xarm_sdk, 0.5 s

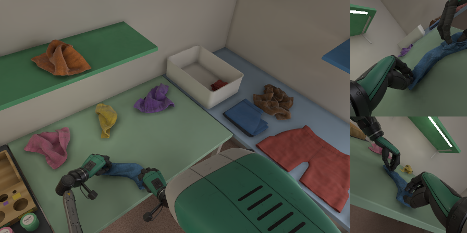R 457 -62 29, 58 -4 -81, 81 -6 58, 12, tips 15 34 124, 21 60 125, 4 61 125, -13 61 122, -27 63 109. L 610 16 20, 15 -49 -86, -27 82 -51, 0, tips 15 -40 124, 21 -53 125, 4 -53 125, -13 -49 122, -28 -50 109. Base. Camera 9 265 1015, 48 -50 -72, -65 -75 9
right.set_servo_cartesian([457.0, -61.6, 28.7, 144.6, -0.2, 85.6])
right.set_gripper_position(104)
right.move_thumb(14.9, 34.1, 123.8)
right.move_index(21.0, 60.3, 125.2)
right.move_middle(4.1, 61.2, 125.2)
right.move_ring(-12.6, 61.4, 121.8)
right.move_little(-27.3, 63.1, 109.2)
left.set_servo_cartesian([609.6, 16.1, 19.8, -149.2, -0.3, -162.1])
left.set_gripper_position(0)
left.move_thumb(15.3, -39.5, 123.6)
left.move_index(21.4, -52.9, 125.0)
left.move_middle(4.0, -53.2, 124.7)
left.move_ring(-12.6, -48.5, 121.9)
left.move_little(-28.0, -50.1, 109.3)
base.move(0.0, 0.0, 0.0)

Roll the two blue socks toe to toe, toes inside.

right.set_servo_cartesian([458.9, -61.6, 25.6, 161.4, -0.2, 85.4])
right.set_gripper_position(130)
right.move_thumb(14.9, 31.0, 125.0)
right.move_index(21.0, 60.4, 125.2)
right.move_middle(4.1, 61.1, 124.4)
right.move_ring(-12.6, 61.5, 121.8)
right.move_little(-27.0, 63.5, 109.2)
left.set_servo_cartesian([609.6, 15.8, 19.3, -149.2, -0.4, -162.1])
left.move_thumb(15.1, -37.8, 124.4)
left.move_index(21.4, -52.8, 124.9)
left.move_middle(4.0, -53.1, 124.7)
left.move_little(-28.0, -50.0, 109.3)
